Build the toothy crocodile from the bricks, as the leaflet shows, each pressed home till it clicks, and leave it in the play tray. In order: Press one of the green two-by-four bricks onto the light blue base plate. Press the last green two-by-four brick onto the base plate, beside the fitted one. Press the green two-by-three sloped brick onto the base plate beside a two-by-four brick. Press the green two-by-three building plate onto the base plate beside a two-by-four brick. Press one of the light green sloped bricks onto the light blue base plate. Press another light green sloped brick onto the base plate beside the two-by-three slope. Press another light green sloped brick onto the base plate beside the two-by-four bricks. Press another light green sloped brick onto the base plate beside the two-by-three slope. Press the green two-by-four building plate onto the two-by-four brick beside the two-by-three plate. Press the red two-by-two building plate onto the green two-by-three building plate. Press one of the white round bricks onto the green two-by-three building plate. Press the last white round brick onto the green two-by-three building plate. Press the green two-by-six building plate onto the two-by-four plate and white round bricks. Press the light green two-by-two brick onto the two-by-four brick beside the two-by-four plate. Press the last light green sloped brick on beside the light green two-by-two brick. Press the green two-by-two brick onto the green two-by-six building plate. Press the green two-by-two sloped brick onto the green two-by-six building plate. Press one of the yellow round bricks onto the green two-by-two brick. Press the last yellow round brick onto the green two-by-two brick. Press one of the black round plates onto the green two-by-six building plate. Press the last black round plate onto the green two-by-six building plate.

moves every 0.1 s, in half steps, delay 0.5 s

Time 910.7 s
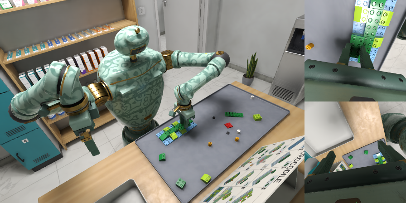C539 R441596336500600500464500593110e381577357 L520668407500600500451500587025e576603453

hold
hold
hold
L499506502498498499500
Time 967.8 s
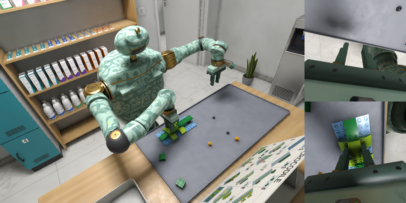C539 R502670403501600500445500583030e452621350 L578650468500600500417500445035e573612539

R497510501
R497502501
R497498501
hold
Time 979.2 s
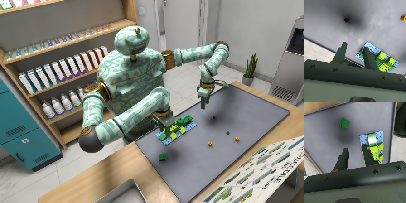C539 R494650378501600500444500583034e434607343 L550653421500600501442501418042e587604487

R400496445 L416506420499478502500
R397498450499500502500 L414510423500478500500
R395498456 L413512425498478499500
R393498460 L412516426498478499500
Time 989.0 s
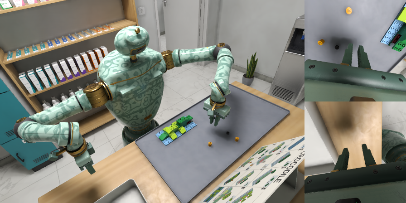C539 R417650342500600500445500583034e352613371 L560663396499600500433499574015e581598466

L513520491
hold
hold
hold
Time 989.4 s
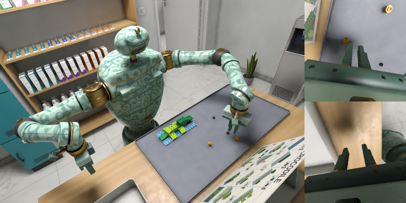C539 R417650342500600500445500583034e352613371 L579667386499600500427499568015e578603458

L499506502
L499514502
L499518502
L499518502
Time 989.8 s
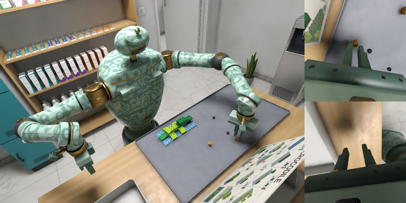C539 R417650342500600500445500583034e352613371 L584672383500600500425500566015e577606455

L499512502
L499506502
hold
hold
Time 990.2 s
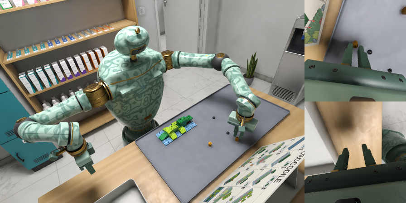C539 R417650342500600500445500583034e352613371 L584674383500600500425500566015e577606455

L500500500500500500485
hold
hold
hold
hold
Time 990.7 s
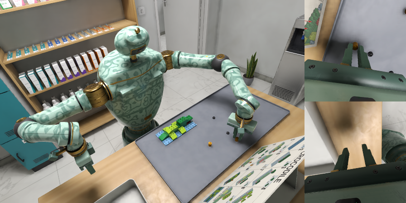C539 R417650342500600500445500583034e352613371 L584676383500600500425500567015e577608455

hold
L499480502
L496458502
L482440510500498500500
L461438520500494500500
L437446531500490500500
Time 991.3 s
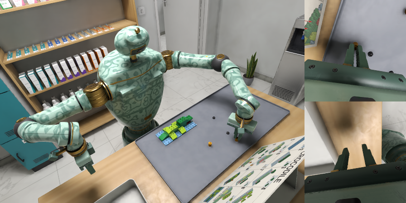C539 R417650342500600500445500583034e352613371 L584676383500600500425500567008e577608455

L419458541502490501500
L410468544501490503500
L406476546501490503500
L405482548502490501500
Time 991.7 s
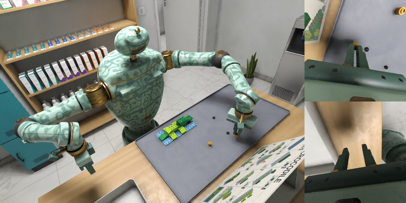C539 R417650342500600500445500583034e352613371 L581667385501600500425501566008e578604456

L403486547502490501500
L403490547502490501500
L403494547502490501500
L403496547502490501500
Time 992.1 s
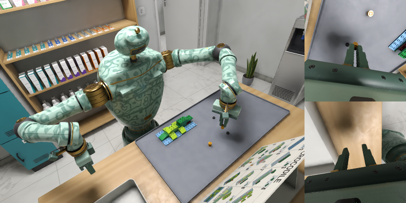C539 R417650342500600500445500583034e352613371 L564659393500600499420501560008e580598464

L405500548501490503500
L409504546501490503500
L415506540500490500500
L434510532500492500500
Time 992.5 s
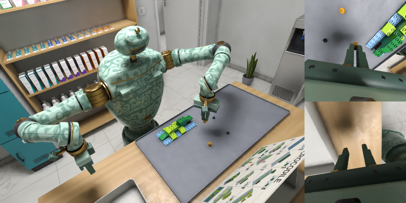C539 R417650342500600500445500583034e352613371 L545657403501600500416501554008e581596466

L456512520
L479508510501498503500
hold
hold
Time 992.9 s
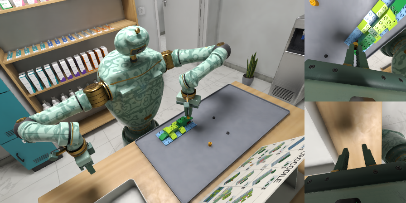C539 R417650342500600500445500583034e352613371 L526657412501600500412501548008e579596463

hold
hold
hold
hold
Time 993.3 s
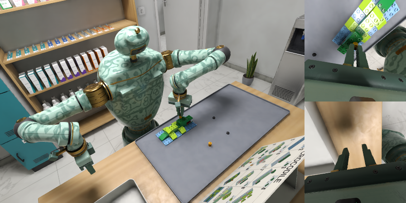C539 R417650342500600500445500583034e352613371 L518659416500600500411500545008e577598458

L499504502
L499510502
L501510503
L502508501
L500506500
L500506500
L499508502
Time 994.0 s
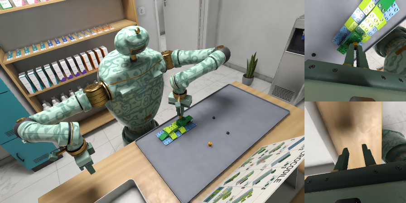C539 R417650342500600500445500583034e352613371 L518659416500600500411500545008e577598458

L499512502
L499514502
L500514500
hold
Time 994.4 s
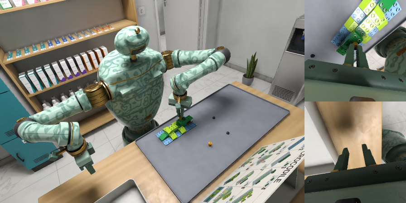C539 R417650342500600500445500583034e352613371 L518661416500600500411500545008e578599458

hold
L500506500
L500500500
L500498500
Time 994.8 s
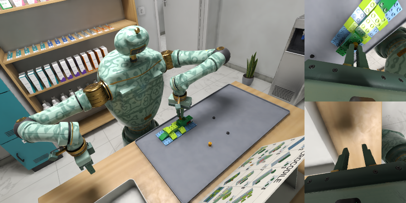C539 R417650342500600500445500583034e352612371 L518662416500600499411501545008e578600458

hold
hold
L499498502500500500510
hold
hold
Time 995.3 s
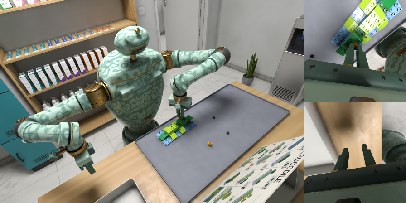C539 R417650342500600500445500583034e352613371 L518662416500600500411500545008e578600458

hold
L500496500
L500478500
L504462498
L522468476498496499500
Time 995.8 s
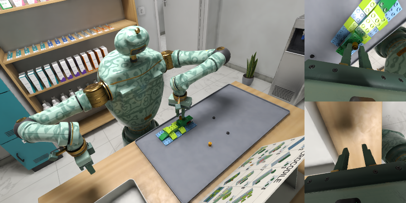C539 R417650342500600500445500583034e352613371 L518662416500600500411500545018e578600458

L541486451500490500500
L556498431500486500500
L563504424500486500500
L566510424500486500500
L566516424498486499496
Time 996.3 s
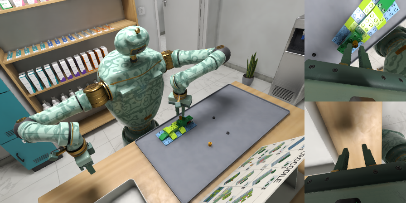C539 R417650342500600500445500583034e352613371 L518658416500600500411500545018e577597458

L566524424498486499500
L563532424498488499500
L555544433499488497500
L545552445499488497500
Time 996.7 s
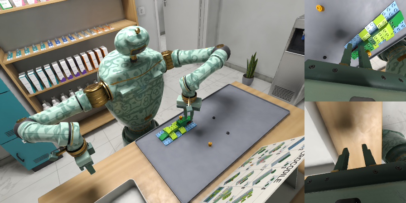C539 R417650342500600500445500583034e352613371 L529656403500600500407500537018e577596458

L529552466498490499500
L514540485498494499500
L503522495
hold
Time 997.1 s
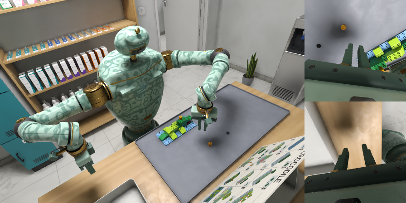C539 R417650342500600500445500583034e352613371 L542661387499600500404499528014e574600452

hold
hold
L501506503
L501512503
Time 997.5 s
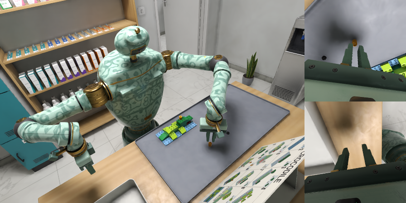C539 R417650342500600500445500583034e352613371 L549671379500600500402500521014e572606447

L501518503
L500518500
L500514500
L499506502
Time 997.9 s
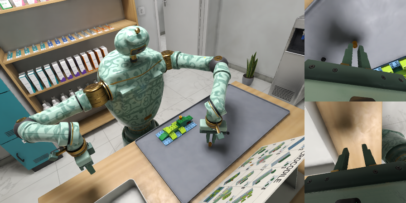C539 R417650342500600500445500583034e352613371 L549672378500600500402500521014e572606447

L499502502
hold
L500500500500498500486
hold
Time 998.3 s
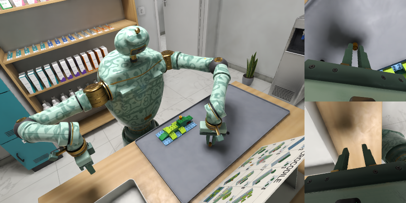C539 R417650342500600500445500583034e352613371 L549676378500600500402500521014e572608447

hold
hold
hold
hold
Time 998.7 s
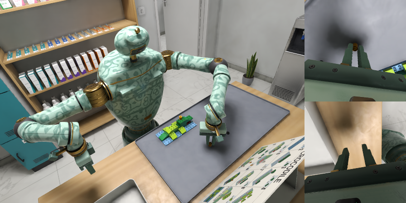C539 R417650342500600500445500583034e352613371 L549676378500600500402500521014e572609447

L499478502
L498456503500498500500
L491434511500484500500
L480426523500470500500
L462430544500458500500
L445442562502454501500
L436456573502452501500
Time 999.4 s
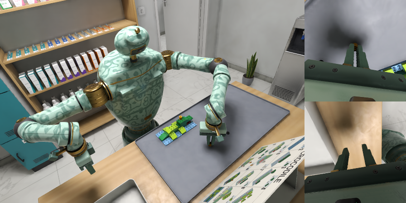C539 R417650342500600500445500583034e352613371 L549675378500600500402500520008e572608447

L430468579502450501500
L428480582502450501500
L429488580502452501500
L441496569502460501500
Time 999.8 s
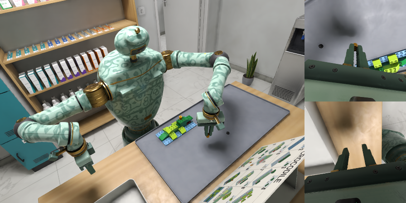C539 R417650342500600500445500583034e352613371 L545661383501600500400501501008e574600451

L455502552502470501500
L473508530502482501500
L488516511
L497524501
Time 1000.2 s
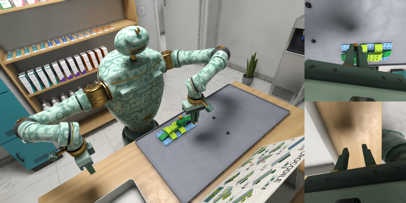C539 R417650342500600500445500583034e352613371 L531654399500600499406500466008e577598457

L500528500
L499518502
L499506502
hold
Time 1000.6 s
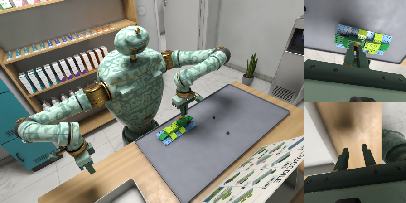C539 R417650342500600500445500583034e352613371 L521654410500600500416500445008e578600457

hold
hold
L498504506
L495510511
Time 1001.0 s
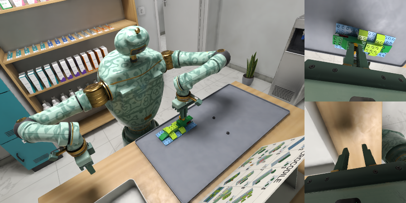C539 R417650342500600500445500583034e352613371 L521659411500600500417500445008e578603457

L495512508
L498508503
L500506500
L500506500
L499508502
L499512502
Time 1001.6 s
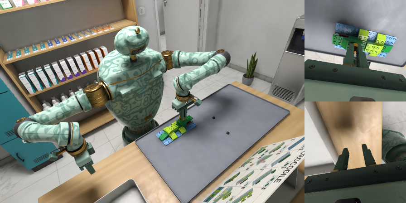C539 R417650342500600500445500583034e352613371 L521660412500600500416500445008e578603457

L500514500
L500514500
hold
hold
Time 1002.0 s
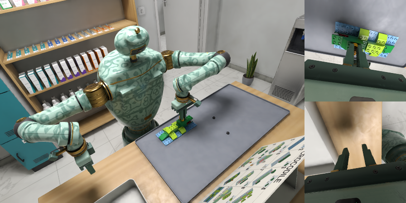C539 R417650342500600500445500583034e352613371 L520661412500600500416500445008e578604457

L502506501
L502500501
L499498502
hold
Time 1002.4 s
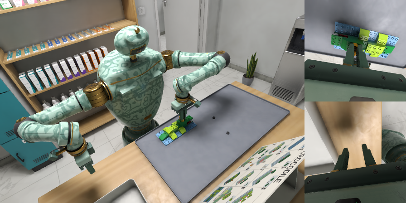C539 R417650342500600500445500583034e352612371 L520662412500600500417500445008e578605457

hold
L500498500
L500498500500500500510
hold
hold
